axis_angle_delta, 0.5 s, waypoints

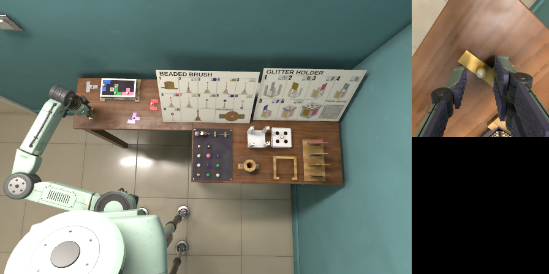R 671 209 36, 0 0 -100, 83 56 0, 30. Base. Camera 291 -311 1296, 18 -2 -98, -7 -100 1

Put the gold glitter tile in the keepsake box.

position: 0.0 0.0 -0.8; gripper: 0.0
base: 0.0 0.0 0.0
